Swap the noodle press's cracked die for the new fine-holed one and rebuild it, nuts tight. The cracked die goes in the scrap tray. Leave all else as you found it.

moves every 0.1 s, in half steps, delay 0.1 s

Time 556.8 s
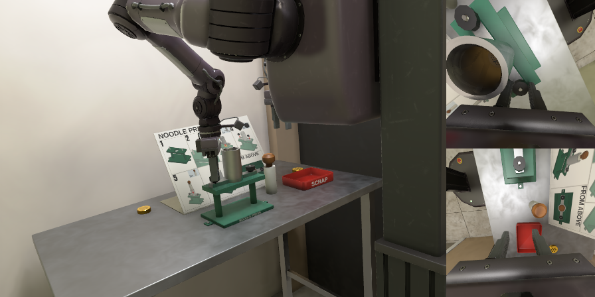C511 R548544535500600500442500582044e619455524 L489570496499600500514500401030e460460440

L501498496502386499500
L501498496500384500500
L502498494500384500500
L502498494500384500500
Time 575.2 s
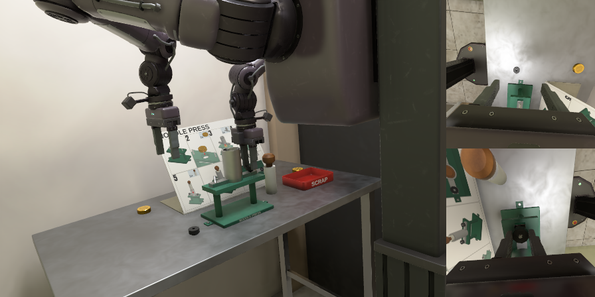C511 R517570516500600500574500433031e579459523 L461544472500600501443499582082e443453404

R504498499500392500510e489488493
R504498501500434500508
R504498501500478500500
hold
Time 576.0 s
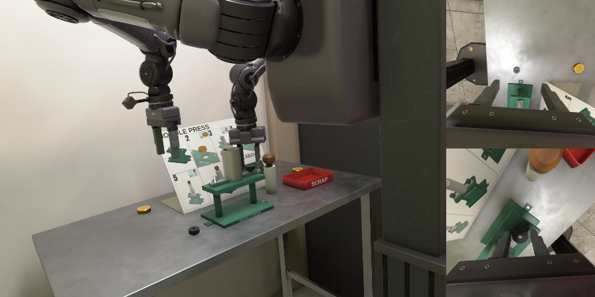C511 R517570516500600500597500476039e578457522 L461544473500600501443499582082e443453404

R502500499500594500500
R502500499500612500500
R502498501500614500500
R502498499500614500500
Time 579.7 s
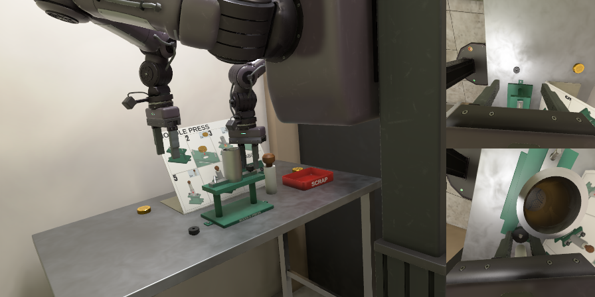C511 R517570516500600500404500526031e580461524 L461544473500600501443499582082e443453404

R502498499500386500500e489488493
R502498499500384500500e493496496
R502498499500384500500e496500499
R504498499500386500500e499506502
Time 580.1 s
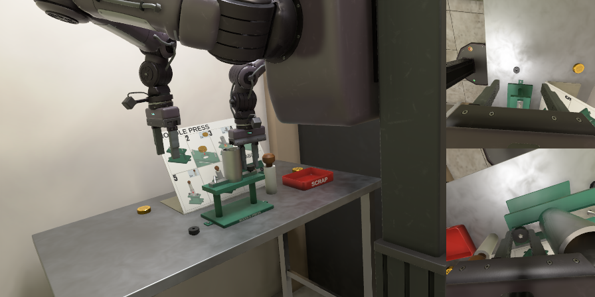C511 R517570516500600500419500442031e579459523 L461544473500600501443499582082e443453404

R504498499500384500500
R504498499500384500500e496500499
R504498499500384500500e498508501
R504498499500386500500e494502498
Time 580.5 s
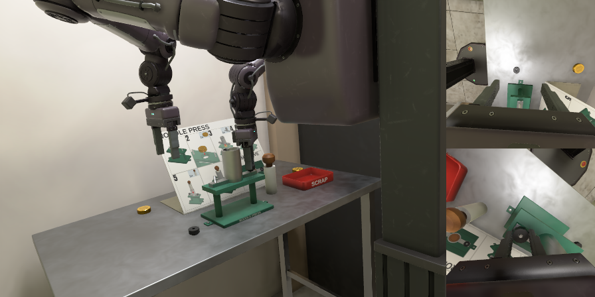C511 R517570516500600500494500400031e579459523 L461544472500600501442499582082e443453404

R504498499500384500500e494502498
R504498499500384500500e498508501
R504498499500384500500e496502499
R504498499500384500500e496502499
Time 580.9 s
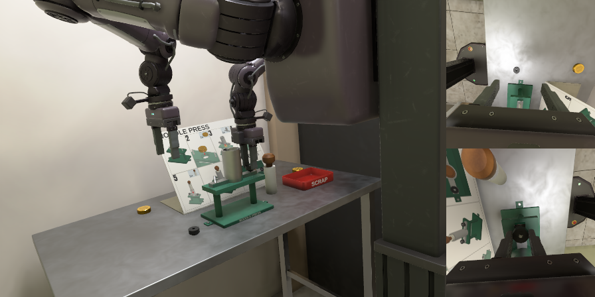C511 R517570516500600500581500441031e579458523 L461544472500600501442500582082e443453404

R504498499500392500510
R504498499500434500508
R504498501500478500500
hold
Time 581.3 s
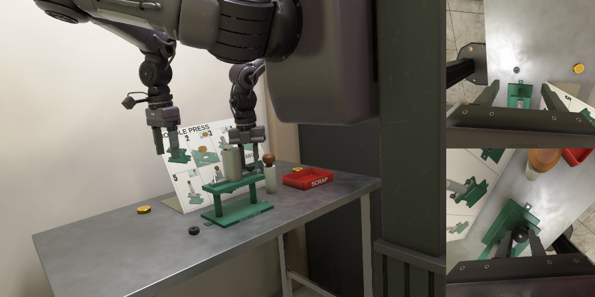C511 R517570516500600500598500479035e578457522 L461544472500600501443499582082e443453404

hold
hold
R501500498500508500500
R501500498500550500500
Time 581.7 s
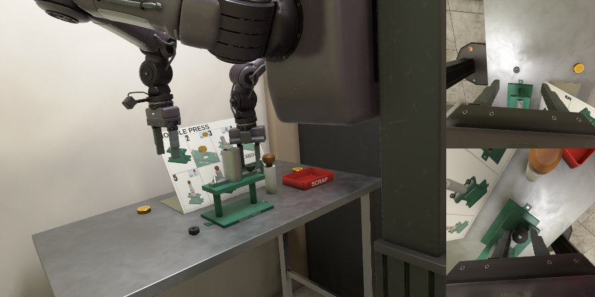C511 R517570516500600500597500476039e578457522 L461544473500600501443499582082e443453404

R502498499502594501500
R502498499500612500500
R502500499500614500500
R502500499500614500500
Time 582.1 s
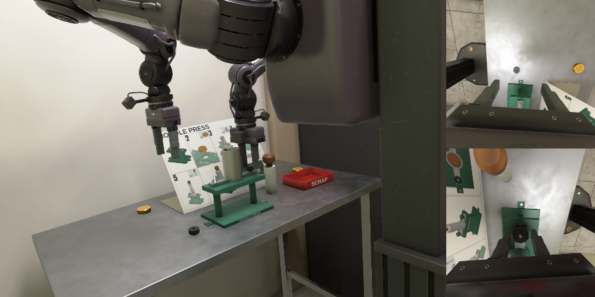C511 R517570516500600500551500414039e581464525 L461544473500600501443499582082e443453404

R502498499500616500500
R502498499502616501500
R502500499502614501500e503524503
R502500499500616500500
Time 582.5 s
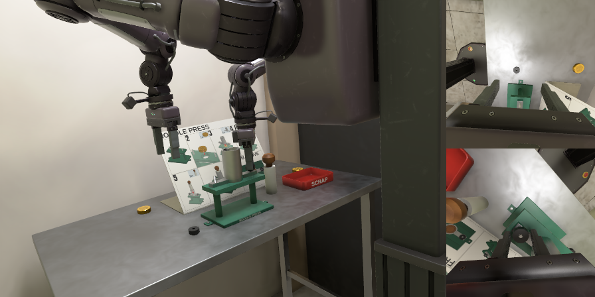C511 R517570516500600500465500406039e584470526 L461544473500600501442499582082e443453404

R502498499500616500500e501518502
R502498499500614500500e501506502
R502500499500614500500e496504499
R502500499500616500500e496500499
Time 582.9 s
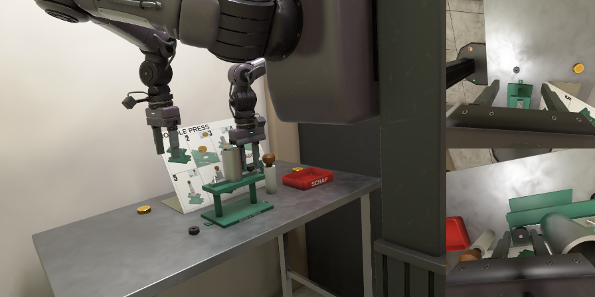C511 R517570516500600500405500468039e584473527 L461544473500600501442499582082e443453404

R502498499500616500500e498504499
R502498499500616500500e496502499
R502500499500616500500e496502499
R502498499502616501500e496498499
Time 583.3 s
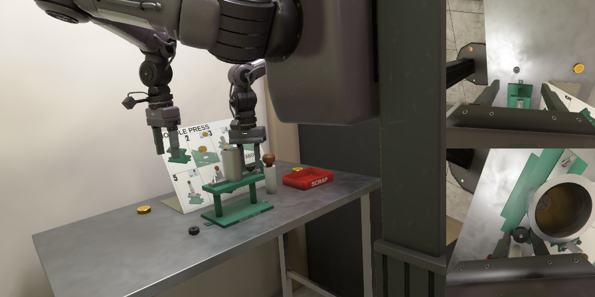C511 R517570516500600500416500554039e585473527 L461544473500600501443499582082e443453404

R502498499500616500500
R501498498500614500500e494502498
R502500499500614500500e494500498
R502498499500616500500e496496499
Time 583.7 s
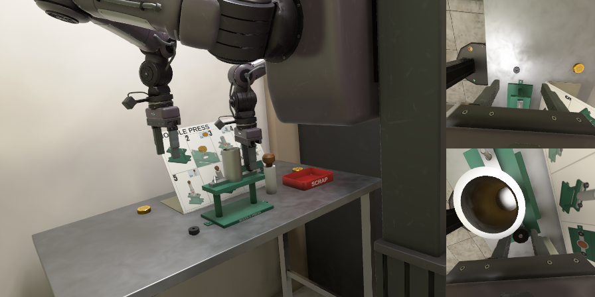C511 R517570516500600500488500599039e585473527 L461544473500600501443499582082e443453404

R504498499500608500476
R502498501500566500500e496508499
R502500501500522500500
hold
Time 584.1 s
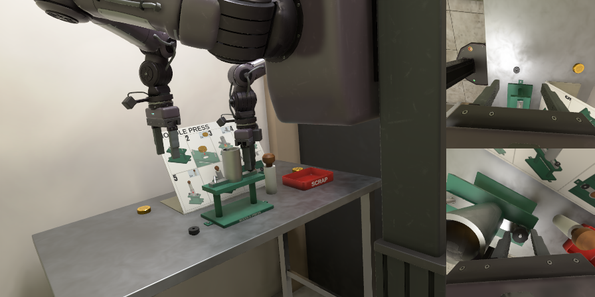C511 R517570516500600500540500592039e585474527 L461544473500600501443499582082e443453404

hold
hold
hold
hold
R504498499500452500500
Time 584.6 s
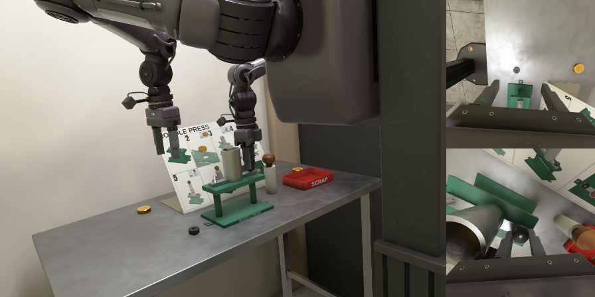C511 R517570516500600500539500592030e585474527 L461544472500600501443499582082e443453404

R504498499500402500500e489476495
R504498499500386500500
R504498499500384500500
R504498499500384500500e486472492
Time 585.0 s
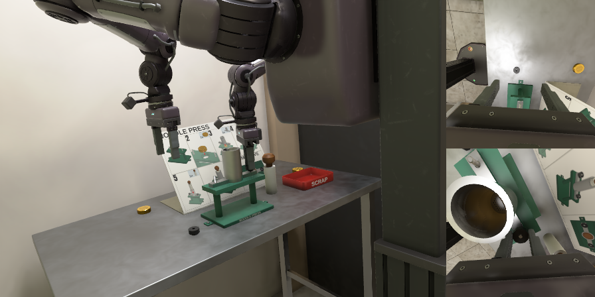C511 R517570516500600500450500587030e583468526 L461544472500600501443499582082e443453404

R504498499500384500500
R504498499500384500500
R504498499500384500500e484472490
R504498499500384500500
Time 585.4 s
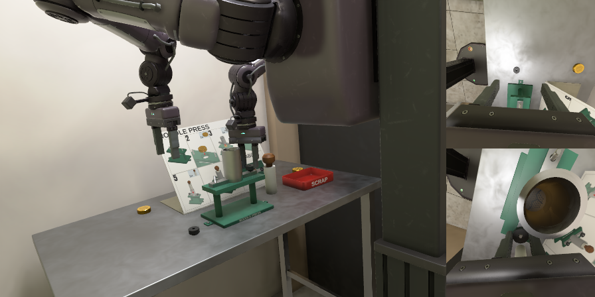C511 R517570516500600500404500527030e581462524 L461544472500600501443499582082e443453404

R504498499500384500500
R502498499500384500500e488488492
R502498499500384500500e494502498
R502498499500384500500e499508502
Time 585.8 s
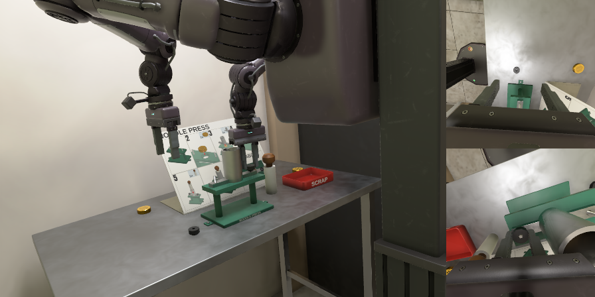C511 R517570516500600500419500442030e579458523 L461544473500600501443499582082e443453404

R502498499500386500500e496502499
R502498499500386500500e496500499
R502498499502384501500e496502499
R502498499500384500500e496500499
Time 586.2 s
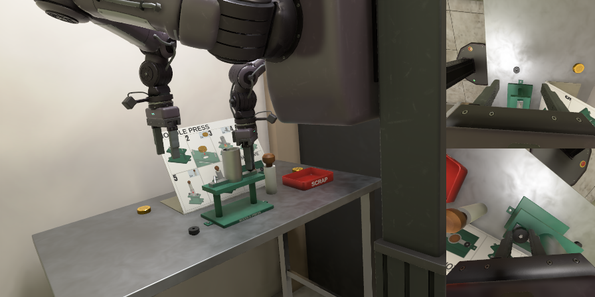C511 R517570516500600500494500400030e579459523 L461544473500600501443499582082e443453404

R502498499500384500500e496500499
R502498499500384500500e496500499
R502498499500384500500e496502499
R502498499500384500500
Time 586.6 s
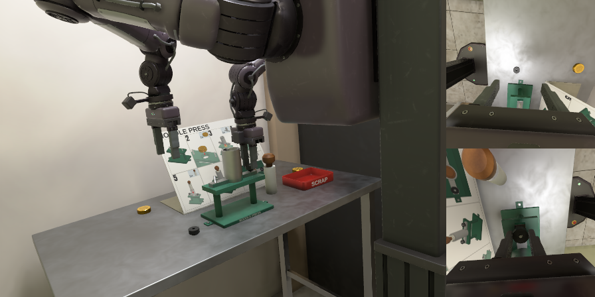C511 R517570516500600500574500433030e579458523 L461544473500600501443499582082e443453404

R502498499500392500510
R502498499500434500509
R502498499500478500500
hold
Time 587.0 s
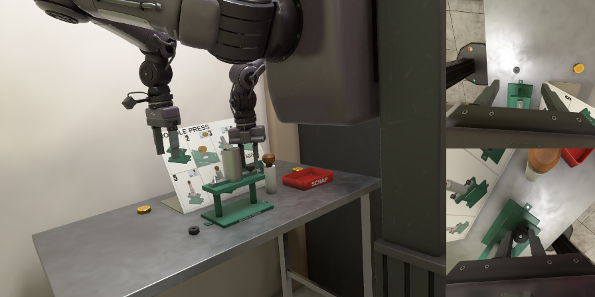C511 R517570516500600500598500478030e577455521 L461544472500600501442499582082e443453404

hold
hold
R502500499500508500500
R502500499500550500500
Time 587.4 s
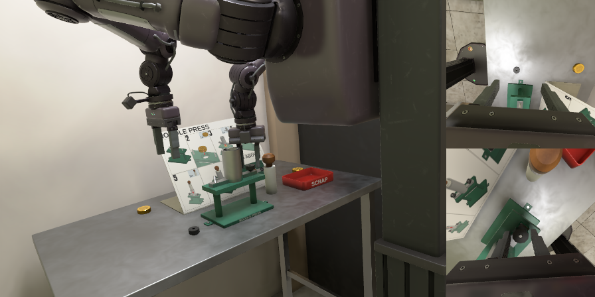C511 R517570516500600500597500476039e577455521 L461544473500600501443499582082e443453404

R502498499500594500500
R504498501500612500500
R504500501500614500500
R502500499502614501500
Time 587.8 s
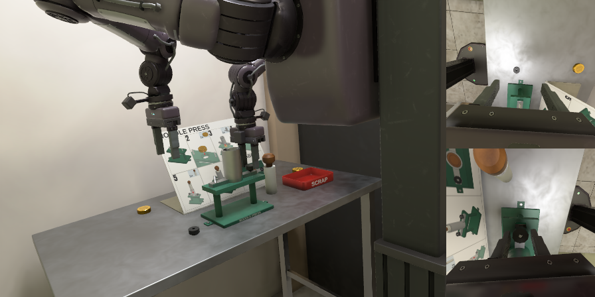C511 R517570516500600500551499414039e581462524 L461544473500600501443499582082e443453404

R502498499502616501500
R502498499500616500500
R502500499500614500500
R502500499500616500500e507528506
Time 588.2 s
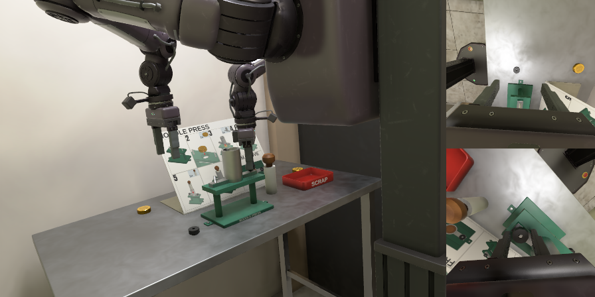C511 R517570516500600500465500406039e583469526 L461544472500600501443499582082e443453404

R502498499500616500500
R502498499500614500500e503518503
R502500499500614500500e498504499
R502498501502616501500e498502499
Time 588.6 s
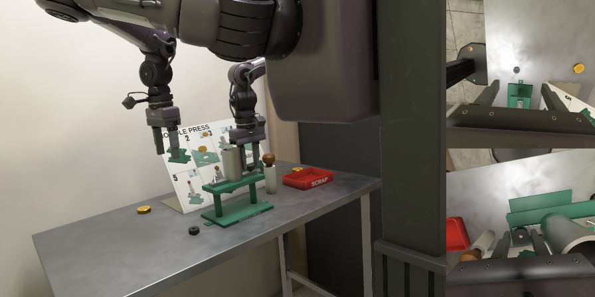C511 R517570516500600500405500468039e585472527 L461544473500600501442499582082e443453404

R502498499500616500500e496500499
R502498499500616500500e494500498
R502500499500616500500e494500498
R501500498500616500500e494502498
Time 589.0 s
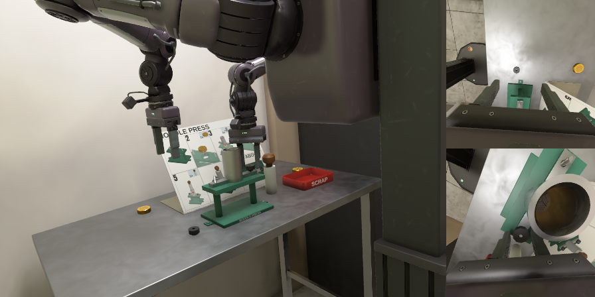C511 R517570516500600500416500554039e585472527 L461544472500600500442500582082e442453404

R501498498500614500500e496498499
R502498499500614500500e496504499
R502498499500614500500e496502499
R504500499500616500500e496504499
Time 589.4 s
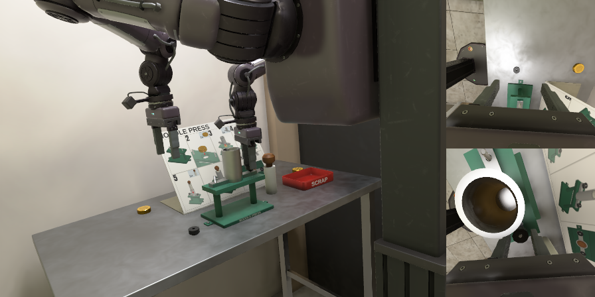C511 R517570516500600500489500599039e584472527 L461544473500600501443499582082e443453404

R502498499500608500476e496498499
R502498499500566500500
R502498499500522500500
hold
